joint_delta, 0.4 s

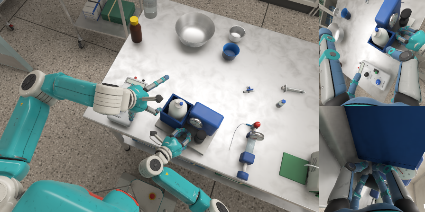R joints 32 12 -59 112 -36 -108 118, 455 -108 51, 85 -34 -40, 0 -76 65, 17, tips 0 -20 124, 10 0 123, 0 10 123, -21 0 124. L joints 79 35 -45 114 -116 98 -33, 464 44 253, 50 -27 -82, -46 -89 0, 84, tips 0 49 123, 96 0 109, 0 -49 123, -96 0 109. Torso joints 470. Camera 201 -106 929, 35 15 -93, 38 -92 -1

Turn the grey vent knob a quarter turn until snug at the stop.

R501499500500499499499483t500525482i465500470m500465470r536500472 L500500500501500500501501t500500500i500500500m500500500r500500500
